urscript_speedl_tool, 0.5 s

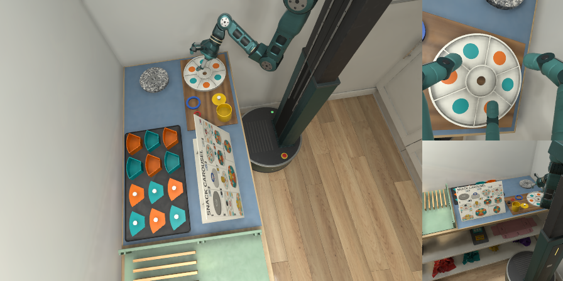R -120 957 829, -53 83 16, 14 -10 98, 87, tips 0 -52 152, 45 26 152, -45 26 152. Base. Camera 1117, -6 93 37, 100 6 0

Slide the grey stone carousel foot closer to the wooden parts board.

speedl(in_tool([0.000, 0.000, 0.000, 0.00, 0.00, 0.00]), a=5)
rq_move(104)
set_thumb([0.000, 0.000, 0.000])
set_index([0.000, 0.000, 0.000])
set_middle([0.000, 0.000, 0.000])
set_base([0.021, 0.000, -0.001])
